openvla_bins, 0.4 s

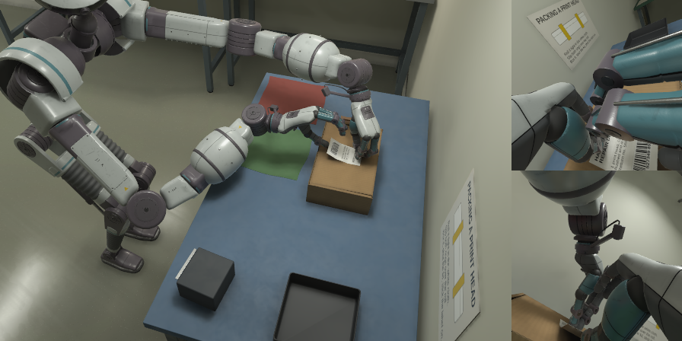R 244 -111 1375, 82 55 19, 49 -46 -74, 68, tips 21 13 153, 30 103 154, 6 102 154. L 334 -57 1389, 3 73 69, -39 -62 67, 0, tips 21 -50 152, 31 -64 155, 6 -62 153. Base. Camera 1939, 0 -68 -74

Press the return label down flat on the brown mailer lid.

122 127 129 128 127 129 147 128 128 128 128 128 128 128 128 128 128 128 128 128 128 128 0 128 128 128 128 128 128 128 128 128 128 128 128
